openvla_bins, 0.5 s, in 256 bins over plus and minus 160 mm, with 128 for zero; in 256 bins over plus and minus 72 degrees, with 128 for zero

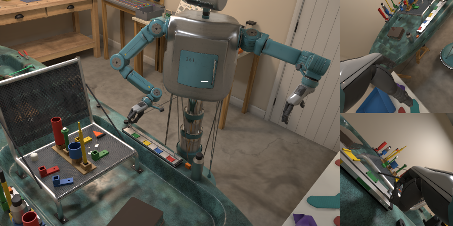R -216 58 1752, -49 86 15, -49 -12 -86, 0, tips 18 37 106, 19 53 108, 7 44 63. L 522 -1 1345, 18 70 69, 78 -53 33, 96, tips 15 12 123, 21 -106 124, 4 -106 125. Base. Camera 1066, 6 -83 -55

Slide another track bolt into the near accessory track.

128 128 129 128 127 128 0 128 128 128 128 128 128 128 128 128 128 128 128 128 128 128 255 128 128 128 128 128 128 128 128 128 128 128 128
